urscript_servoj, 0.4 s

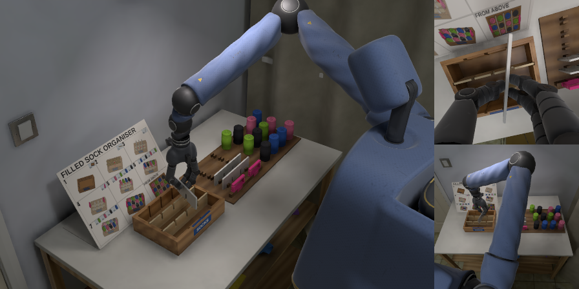R joints 117 4 -122 102 -57 18 -78, 711 118 925, 4 -1 -100, -10 -99 0, 1, tips 0 -12 176, 15 12 178, -15 11 178. Torso joints 647. Base. Camera -331 873 1960, 62 -55 -56, -66 -75 0
servoj([2.0408, 0.0745, -2.1262, 1.7750, -0.9889, 0.3166, -1.3684])
rq_move(254)
set_thumb([0.000, -0.012, 0.176])
set_index([0.015, 0.012, 0.178])
set_middle([-0.015, 0.011, 0.178])
set_torso([0.647])
set_base([0.000, 0.000, 0.0000])

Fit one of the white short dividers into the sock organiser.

servoj([2.0521, -0.0257, -2.1158, 1.7500, -0.9492, 0.3267, -1.5514])
rq_move(255)
set_thumb([0.000, 0.001, 0.170])
set_index([0.015, 0.002, 0.174])
set_middle([-0.015, 0.001, 0.174])
set_torso([0.648])
set_base([0.000, 0.000, -0.0002])
